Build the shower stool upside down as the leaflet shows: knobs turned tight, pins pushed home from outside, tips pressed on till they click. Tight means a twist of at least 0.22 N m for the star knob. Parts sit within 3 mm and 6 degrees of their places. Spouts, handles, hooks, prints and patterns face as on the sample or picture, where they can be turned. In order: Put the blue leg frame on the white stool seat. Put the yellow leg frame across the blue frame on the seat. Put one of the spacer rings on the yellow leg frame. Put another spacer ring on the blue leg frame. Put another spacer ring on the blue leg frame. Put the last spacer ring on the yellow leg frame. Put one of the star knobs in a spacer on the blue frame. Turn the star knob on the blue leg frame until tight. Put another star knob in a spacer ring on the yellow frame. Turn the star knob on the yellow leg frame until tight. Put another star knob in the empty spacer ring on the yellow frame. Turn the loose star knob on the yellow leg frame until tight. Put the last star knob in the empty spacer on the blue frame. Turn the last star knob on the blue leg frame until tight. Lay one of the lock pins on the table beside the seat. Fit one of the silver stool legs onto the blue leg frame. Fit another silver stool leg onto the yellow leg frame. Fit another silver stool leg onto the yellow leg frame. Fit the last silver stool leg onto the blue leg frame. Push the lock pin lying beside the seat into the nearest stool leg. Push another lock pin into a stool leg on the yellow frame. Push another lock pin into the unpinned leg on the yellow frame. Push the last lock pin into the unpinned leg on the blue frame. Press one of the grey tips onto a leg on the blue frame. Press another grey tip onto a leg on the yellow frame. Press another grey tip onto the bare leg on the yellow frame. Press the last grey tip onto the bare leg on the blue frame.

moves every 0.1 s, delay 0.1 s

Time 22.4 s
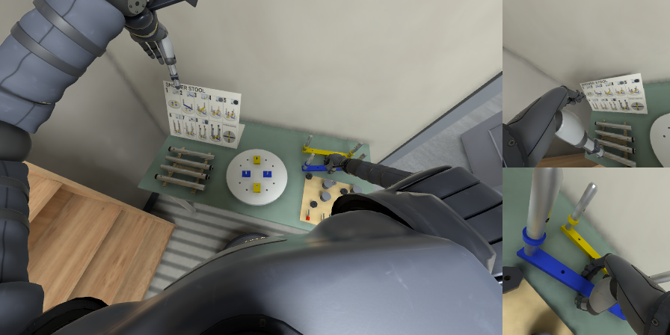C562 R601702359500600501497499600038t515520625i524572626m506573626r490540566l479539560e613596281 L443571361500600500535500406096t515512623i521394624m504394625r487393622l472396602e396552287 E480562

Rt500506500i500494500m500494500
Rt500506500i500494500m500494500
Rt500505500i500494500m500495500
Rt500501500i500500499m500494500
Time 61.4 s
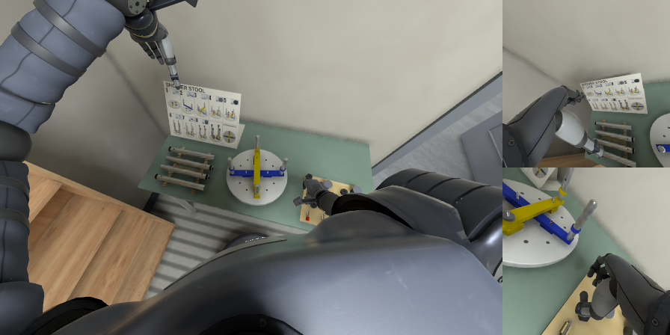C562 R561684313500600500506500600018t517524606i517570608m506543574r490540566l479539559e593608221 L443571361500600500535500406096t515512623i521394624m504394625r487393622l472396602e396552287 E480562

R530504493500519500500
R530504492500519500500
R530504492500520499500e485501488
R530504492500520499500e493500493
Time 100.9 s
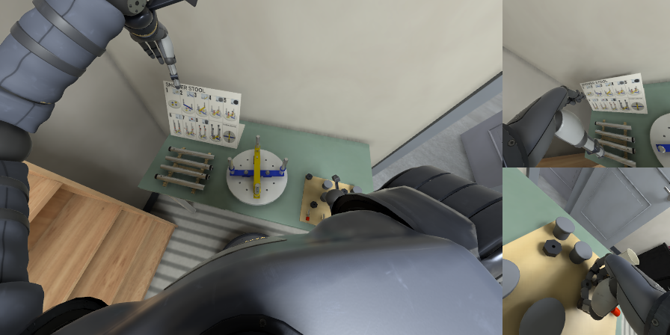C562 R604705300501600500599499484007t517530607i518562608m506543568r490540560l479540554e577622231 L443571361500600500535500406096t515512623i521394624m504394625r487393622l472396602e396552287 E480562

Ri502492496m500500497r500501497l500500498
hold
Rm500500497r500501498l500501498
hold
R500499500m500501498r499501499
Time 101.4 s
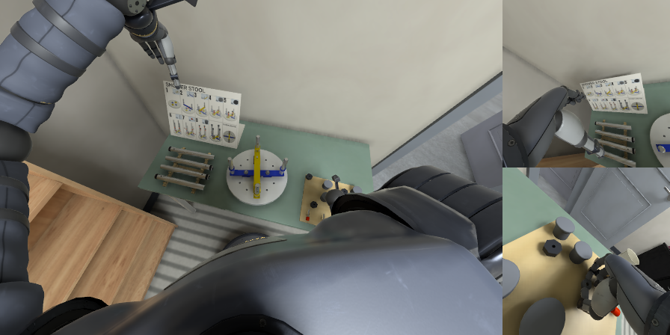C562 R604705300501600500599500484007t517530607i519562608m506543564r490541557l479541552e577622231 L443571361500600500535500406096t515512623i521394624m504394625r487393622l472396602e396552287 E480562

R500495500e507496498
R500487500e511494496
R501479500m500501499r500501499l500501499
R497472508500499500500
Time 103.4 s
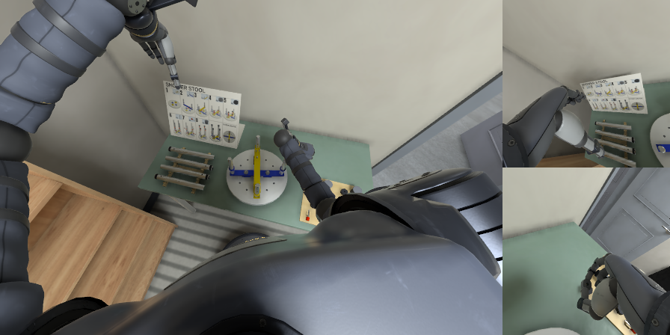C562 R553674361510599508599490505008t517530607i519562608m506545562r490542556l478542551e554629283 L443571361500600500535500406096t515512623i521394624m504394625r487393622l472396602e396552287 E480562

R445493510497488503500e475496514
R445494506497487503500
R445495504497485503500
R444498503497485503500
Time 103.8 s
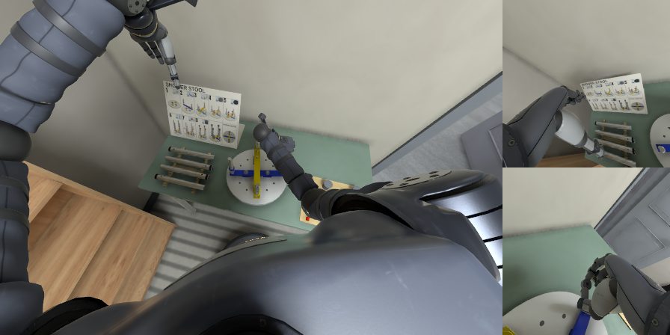C562 R529671364505600505597494524008t517530607i519562608m506545562r490542556l478542551e544627287 L443571361500600500535500406096t515512623i521394624m504394625r487393622l472396602e396552287 E480562

R445501502496485503500
R453511502497487503500
R467525502498491502500
R482533500498495501500
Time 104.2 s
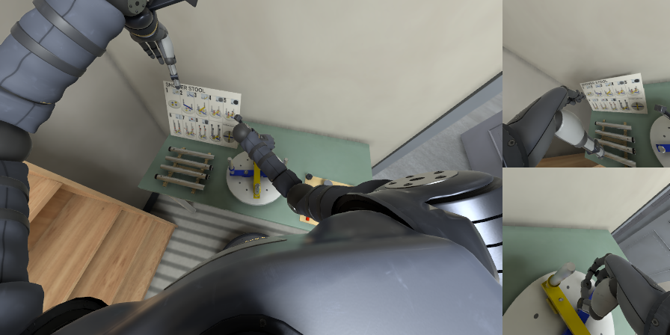C562 R508673365501600501590499543008t517530607i519562608m506545562r490542556l478542551e533625290 L444571361500600500535500406096t515512623i521394624m504394625r487393622l472396602e396552287 E480562

R493531500499497501500
R499522500
R500511500
hold
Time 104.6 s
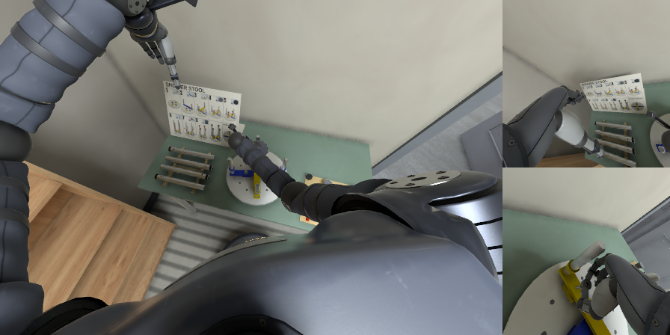C562 R504684365500600499589500546008t517530607i519562608m506545562r490542556l478542551e531624290 L443571361500600500535500406096t515512623i521394624m504394625r487393622l472396602e396552287 E480562

hold
hold
hold
Rt502507496r500501500
hold
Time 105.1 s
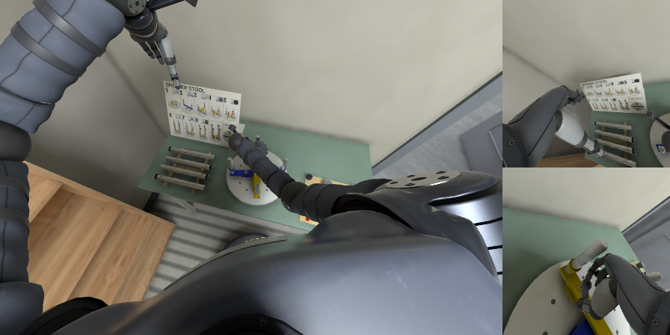C562 R504684365500600499589500546008t517530607i519562608m506545562r490542556l478542551e531624290 L443571361500600500535500406096t515512623i521394624m504394625r487393622l472396602e396552287 E480562

hold
R500502500e503500502
R500504500e504500504
R500506500500501500500e503499504
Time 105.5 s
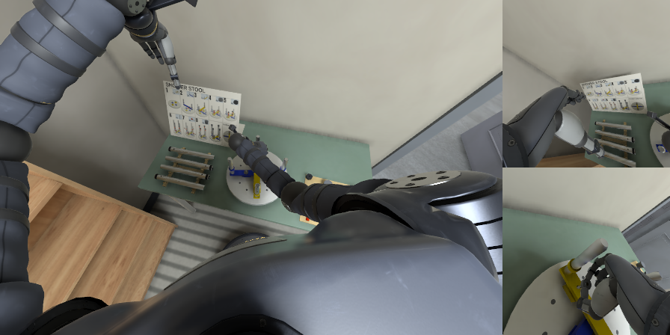C562 R504684365500600499589500546008t518530607i519562608m506545562r490543556l478542550e532624291 L443571361500600500535500406096t515512623i521394624m504394625r487393622l472396602e396552287 E480562

R500507500e502499503
R500507500e502499502
R500506500501500500500e502499502
R501507500e502499502
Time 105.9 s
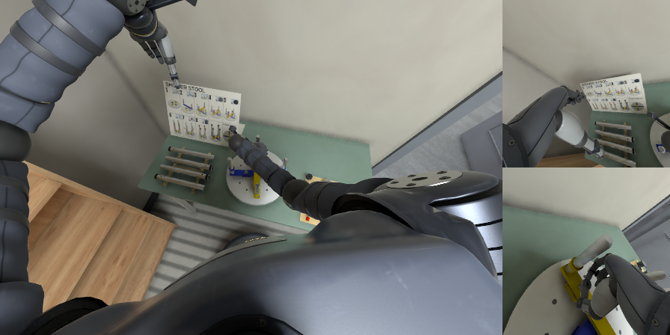C562 R504687365500600500589500545008t518530607i519562608m506545562r490543556l478542550e533623292 L443571361500600500535500406096t515512623i521394624m504394625r487393622l472396602e396552287 E480562

R501507500
R500507500
R500507500
R500507500
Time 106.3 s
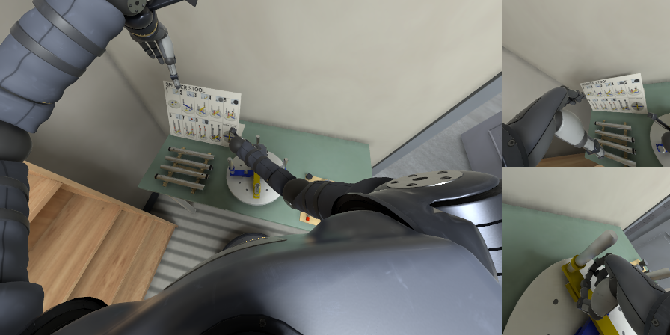C562 R504689365500600500589500545008t518530607i519562608m506545562r490543556l478542550e533623293 L444571361500600500535500406096t515512623i521394624m504394625r487393622l472396602e396552287 E480562

R500506500
R500505500
hold
hold
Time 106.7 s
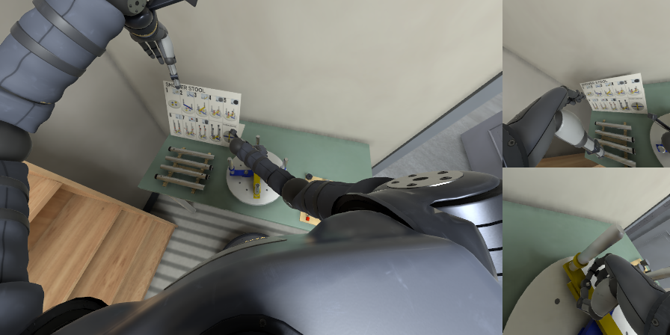C562 R504691365500600500589500545008t518530607i519562608m506545562r490543556l478542550e532623293 L443571361500600500535500406096t515512623i521394624m504394625r487393622l472396602e396552287 E480562

R500500500t501506497i500493497
Rt500502499i500497499
Rt500499500i500501500
Rt500498500i501502500
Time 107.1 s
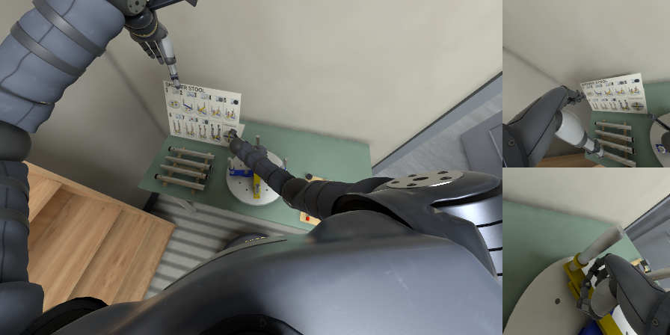C562 R504691365500600500589500545008t518530607i518562608m506545562r490543556l478542550e532623293 L443571361500600500535500406096t515512623i521394624m504394625r487393622l472396602e396552287 E480562

Rt500496500i501503500
Rt500496500i500504500
Rt499495500i499506500m500499504r500498503l500499503
Rm500498507r500499503
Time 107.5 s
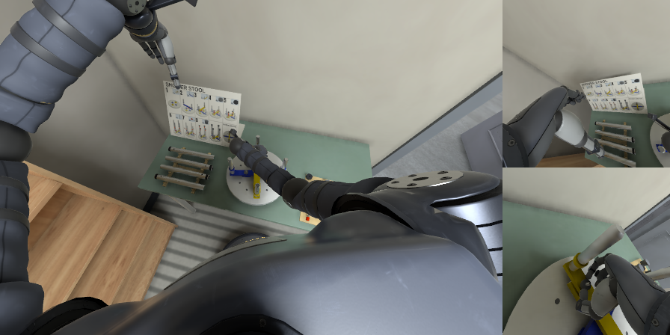C562 R504691365500600500589500545015t518526607i519566608m506545562r490543556l478542551e532623293 L443571361500600500535500406096t515512623i521394624m504394625r487393622l472396602e396552287 E480562

Ri499503500m500499509r500498506l501498506
R500496500m500500507l500499503
R500484498m500500505l501498503
R500474497r500500502l501499503
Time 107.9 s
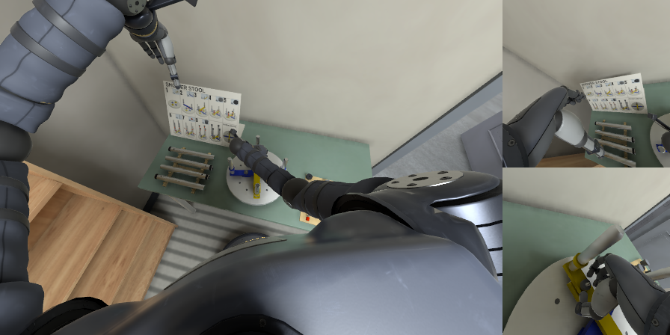C562 R504689365500600500589500545019t517523607i518570608m506544572r490541562l478540556e533623292 L443571361500600500535500406096t515512623i521394624m504394625r487393622l472396602e396552287 E480562

R500473496r500500502
R500478497r500500502
R500488498r500500502l500500501
Rl500500501
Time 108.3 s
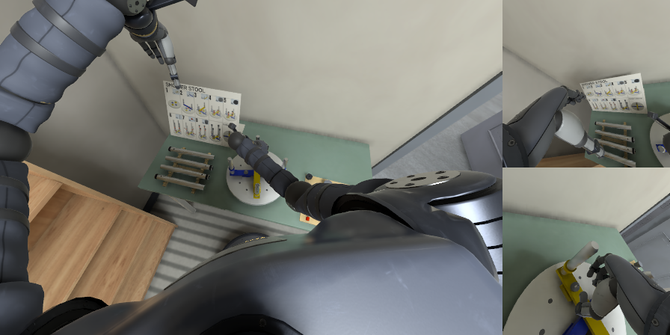C562 R504679364500600501589500545019t517523607i518570608m506543574r490541564l479539559e535625291 L443571361500600500535500406096t515512623i521394624m504394625r487393622l472396602e396552287 E480562

hold
hold
hold
Rt500497505i498505507
Rt500487514i497517515
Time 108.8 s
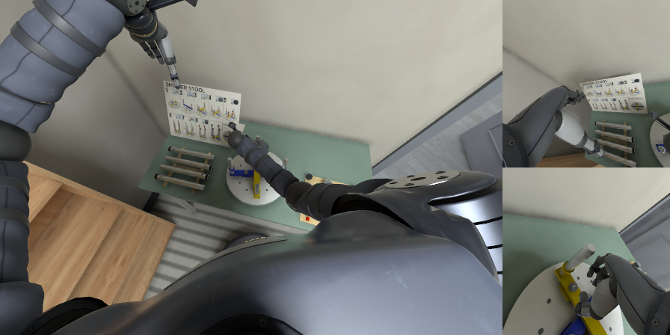C562 R505678364500600500589500545019t517523607i517570608m506543574r490541566l479539559e535624291 L443571361500600500535500406096t515512623i521394624m504394625r487393622l472396602e396552287 E480562

Rt500474517i498529515
Rt501471510i500528507
Rt499479503
Rt497489499
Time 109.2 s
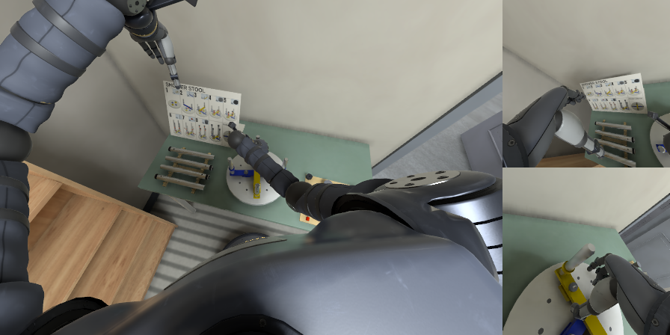C562 R505678364500600500589500545062t518495624i515602624m506543574r490541566l479539559e535624291 L443571361500600500535500406096t515512623i521394624m504394625r487393622l472396602e396552287 E480562

Rt497495499i500502500
hold
hold
R507491501500502500500t500506502i500487502
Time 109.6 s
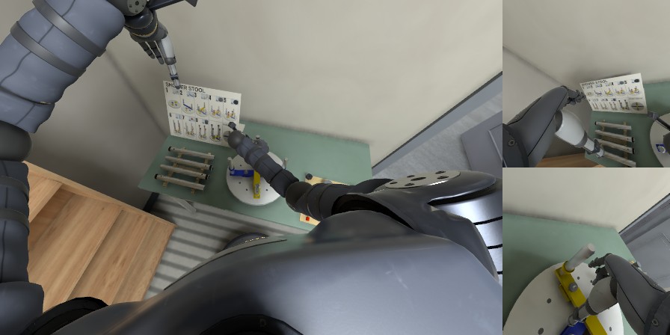C562 R504678364500600500589500545072t515488623i515606624m506543574r490541566l479539559e535624291 L443571361500600500535500406096t515512623i521394624m504394625r487393622l472396602e396552287 E480562

R517483503501504499500t500512502i499489502
R533489506501507497500t500512501i500486501
R547502508502510496500t500511500i500489500e522501504
R554508510502512496500t500509500i500490500e525500504
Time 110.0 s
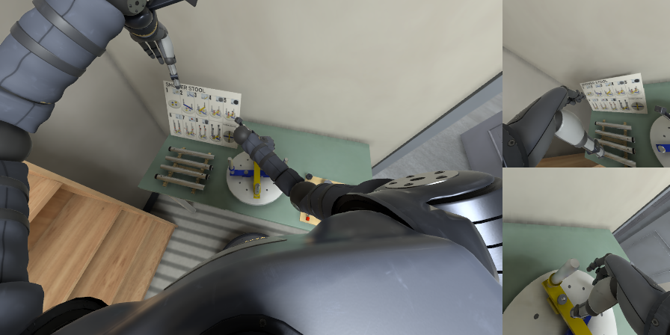C562 R515674365503600501592497538053t515500625i515591626m506543574r490541566l479539559e539625291 L444571361500600500535500406096t515512623i521394624m504394625r487393622l472396602e396552287 E480562

R555509509502512496500t500511500i500490500e523500503
R555509506502512496500t500511500i500490500e522500500
R555509502503512496500t500509500i500496500e523501498
R554509495503512496500t500503500i500499500
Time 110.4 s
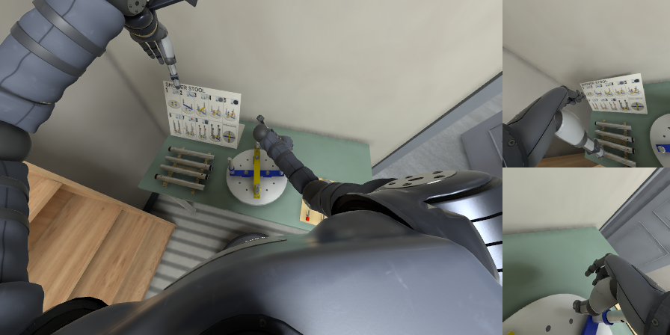C562 R541678369509599504598490519032t515513625i515578626m506543574r490541566l479539559e551625292 L443571361500600500535500406096t515512623i521394624m504394625r487393622l472396602e396552287 E480562

R553510487502512497500t500502499i500494499
R549509478501511499500i500497500
R544508468501509500500t500504500
R535507458501508501500t500505500i500496500
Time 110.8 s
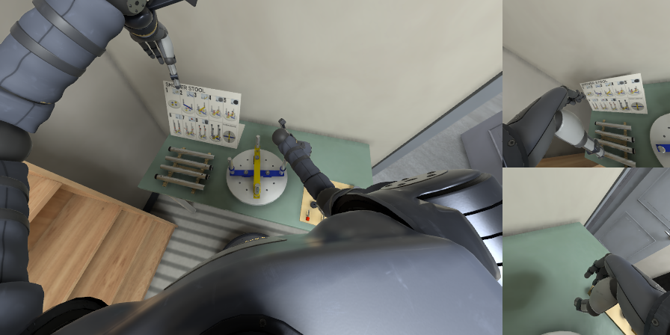C562 R562681360512599505599488503028t515516624i515575626m506543574r490541566l479539559e562627283 L443571361500600500535500406096t515512623i521394624m504394625r487393622l472396602e396552287 E480562

R527507451500506502500t500503500i500501500e526505458
R518505447499504503500i500501500e524502455
R512504446499503503500e520500453
R507504445498502504500t500499500e515498451
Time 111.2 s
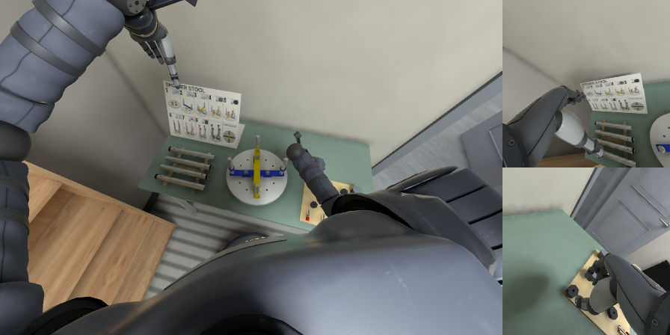C562 R571683339508600504600492496025t515519624i515575626m506543574r490541566l479539559e572629264 L443571361500600500535500406096t515512623i521394624m504394625r487393622l472396602e396552287 E480562

R504504444498502504500e513495451
R502503444498501504500e512491451
R500503447498500504500e510489453
R500503457498500504500e507489463
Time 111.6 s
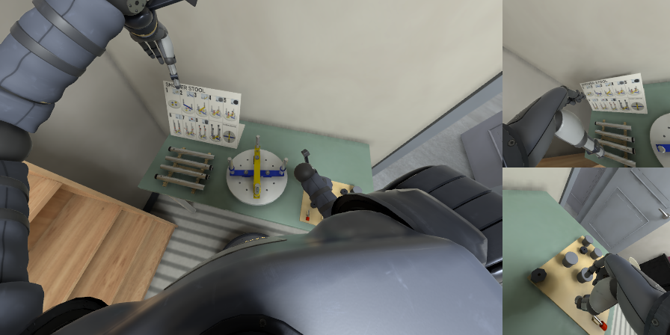C562 R572684315502600501600498495026t515518624i515575626m506543574r490541566l479539559e578625243 L443571361500600500535500406096t515512623i521394624m504394625r487393622l472396602e396552287 E480562

R500502470e505491474
R500501485
hold
hold
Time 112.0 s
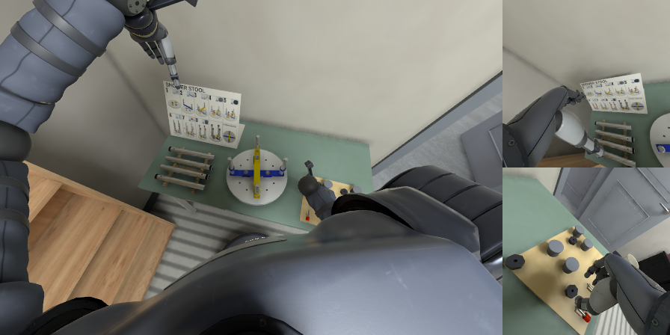C562 R573684307500600500600500495026t515518624i515575626m506543574r490541566l479539559e579623235 L443571361500600500535500406096t515512623i521394624m504394625r487393622l472396602e396552287 E480562

hold
hold
hold
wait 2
R499512499
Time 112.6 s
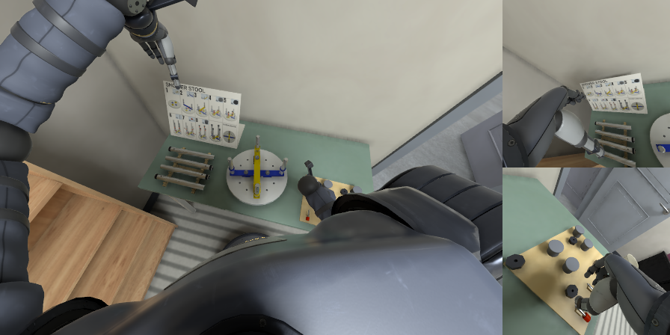C562 R573684307500600500600500495026t515518624i515575626m506543574r490541566l479539559e579623236 L443571361500600500535500406096t515512623i521394624m504394625r487393622l472396602e396552287 E480562

R499524498500501501500
R499530498
R499529499
R499525500
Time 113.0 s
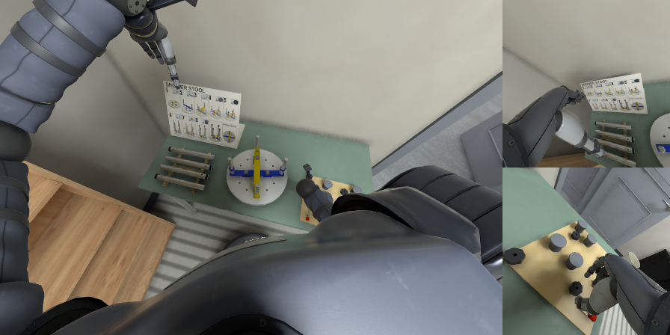C562 R572692306499600500600501494026t515518624i515575626m506543574r490541566l479539559e577624236 L443571361500600500535500406096t515512623i521394624m504394625r487393622l472396602e396552287 E480562

R500519500e499502504
R500511500
hold
hold
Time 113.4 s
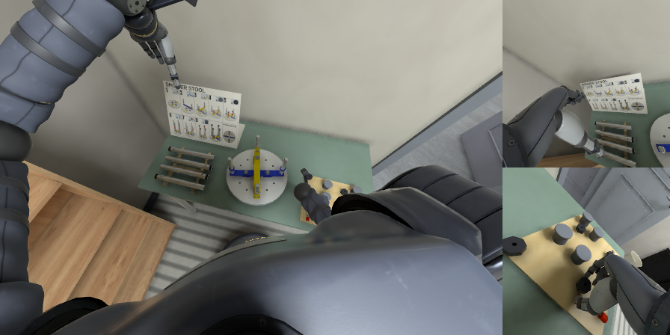C562 R572700306499600500600500494026t515518624i515575626m506543574r490541566l479539559e576625238 L443571361500600500535500406096t515512623i521394624m504394625r487393622l472396602e396552287 E480562

R500501499
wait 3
Rt500505500i500494500
hold
Ri500494500
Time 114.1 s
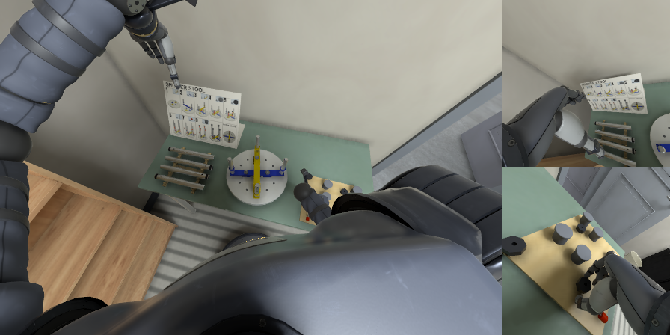C562 R572700306499600500600501494021t515521624i515572626m506543574r490541566l479539559e576625237 L443571361500600500535500406096t515512623i521394624m504394625r487393622l472396602e396552287 E480562

Rt500504500i500494500
Ri500494500
Rt500503500i500493499
hold
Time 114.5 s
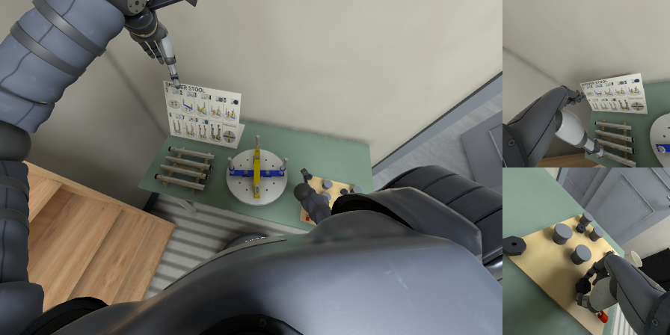C562 R572700306499600500600500494017t515523624i515567626m506543574r490541566l479539559e576625237 L443571361500600500535500406096t515512623i521394624m504394625r487393622l472396602e396552287 E480562

Rt501511497i502488496m500500498r500500498l500501498
Rt502519495i503482494m500500497r500500497l501500497
Rt502521494i503482494m500500497l501500497
Ri503481494m500500497r500500497l501501497
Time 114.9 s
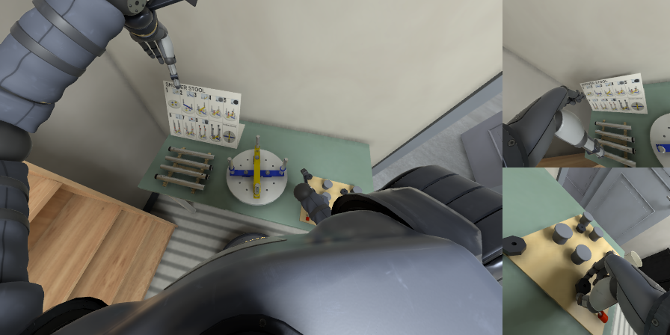C562 R572700306499600500600501494015t515524624i515565625m507543572r490541563l479539557e576625237 L443571361500600500535500406096t515512623i521394624m504394625r487393622l472396602e396552287 E480562

Rm500500497r500500497l501500498
Rm500500497l500500498
Rm500500497r500500497l500500498
hold
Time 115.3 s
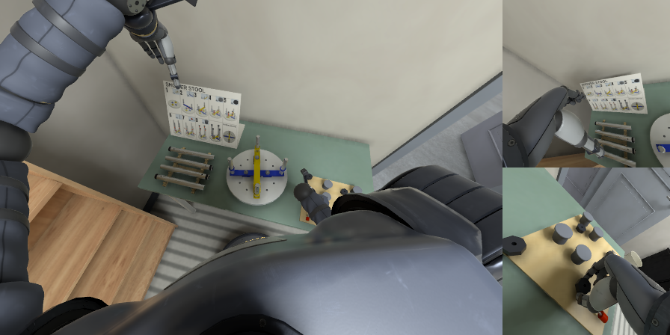C562 R572700306499600500600501494015t515525624i516566625m507543567r490541560l479539554e576625237 L443571361500600500535500406096t515512623i521394624m504394625r487393622l472396602e396552287 E480562

R500494500500499500500m500500497r500501497l500501498
R499481501
R494472503500496500500
R486470507500490500500m500501498r499501499l500501499
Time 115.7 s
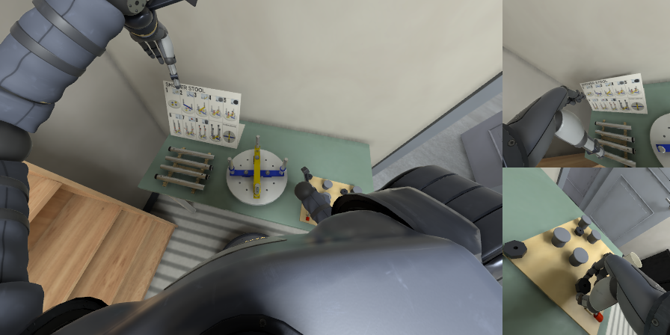C562 R571693307499600500600501497015t515525624i516566625m507543565r491541557l479540552e577624236 L443571361500600500535500406096t515512623i521394624m504394625r487393622l472396602e396552287 E480562

R478475511500485500500e509498506
R474484514500483500500e508500511
R472491515500482500500
R472494515500481500500
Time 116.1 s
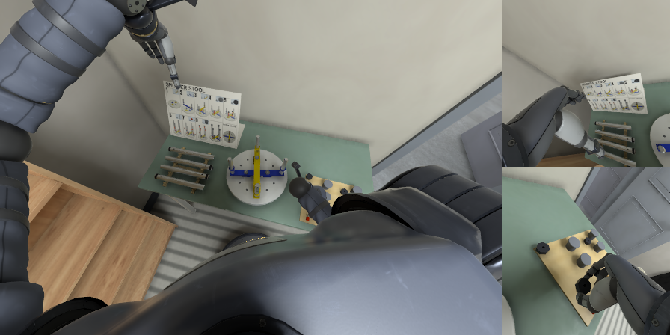C562 R561685312500600500598500521015t515525624i516566625m507544563r490542557l478541551e580624240 L443571361500600500535500406096t515512623i521394624m504394625r487393622l472396602e396552287 E480562

R471494514500481500500
R471493514501481500500
R472494514501481500500
R472494514500481501500
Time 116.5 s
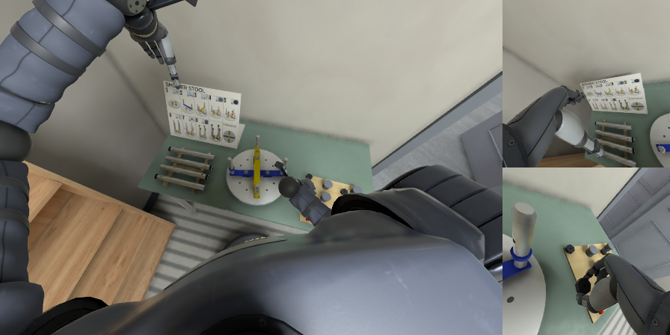C562 R550682317500600500590500544015t515525624i516566625m507544563r490542557l478541551e580625244 L443571361500600500535500406096t515512623i521394624m504394625r487393622l472396602e396552287 E480562

R472494515500481501500e503502519
R472494514500481500500e502501520
R471494514500481500500
R471494514500481500500
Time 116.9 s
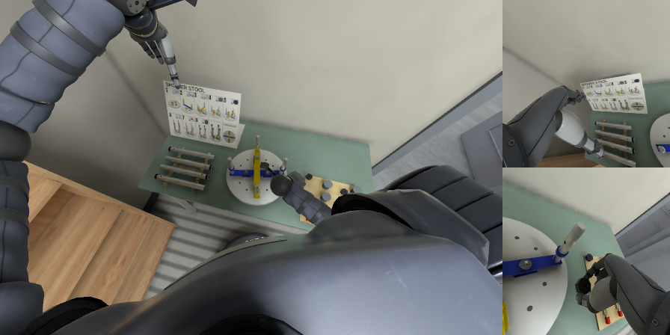C562 R536679324500600500571500570015t515525624i516566625m507544563r490542557l478541551e580626253 L443571361500600500535500406096t515512623i521394624m504394625r487393622l472396602e396552287 E480562

R472494514500481500500
R472493514500481501500
R472493514500481501500
R472494515500481501500
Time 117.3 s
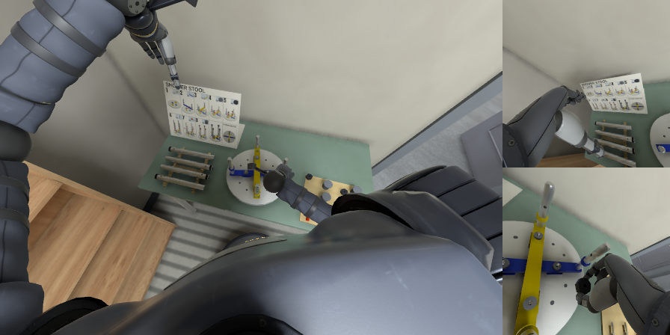C562 R524675330500600500549500587015t515525624i516566625m507544563r490542557l478541551e578627261 L443571361500600500535500406096t515512623i521394624m504394625r487393622l472396602e396552287 E480562

R472494515500481500500e498500523
R472494514500481500500e498499524
R471493514500481500500
R471493514500481501500
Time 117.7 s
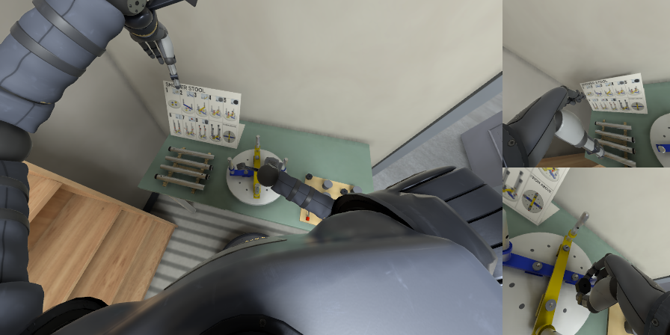C562 R511672336501600500522500597015t515525624i516566625m507544563r490542557l478541551e576626271 L443571361500600500535500406096t515512623i521394624m504394625r487393622l472396602e396552287 E480562

R472494514500481501500
R472494514500481501500
R472495514501481501500
R472499514501481500500
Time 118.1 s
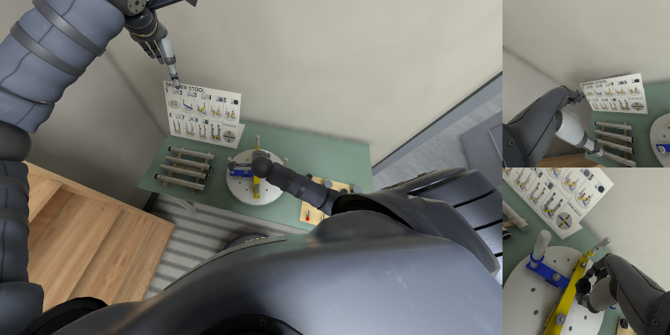C562 R501669341500600500498500600015t515525624i516566625m507544563r490542557l478541551e574626278 L443571361500600500535500406096t515512623i521394624m504394625r487393622l472396602e396552287 E480562

R475510513500483500500
R480523510500487501500
R487530506500492501500
R494529502e496500502
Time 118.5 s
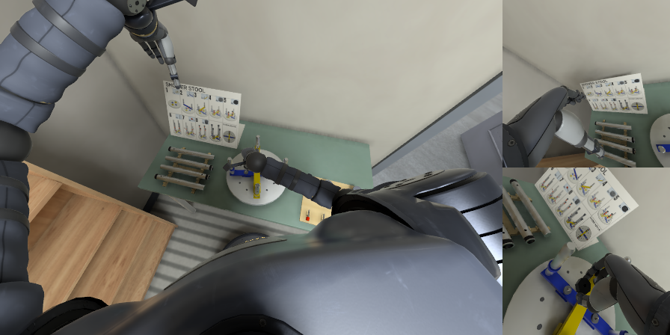C562 R490677346500600500474500597015t515525624i516566625m507544563r490542557l478541551e569625285 L444571361500600500535500406096t515512623i521394624m504394625r487393622l472396602e396552287 E480562

R499521500500499500500e498500501
R501511499
hold
hold
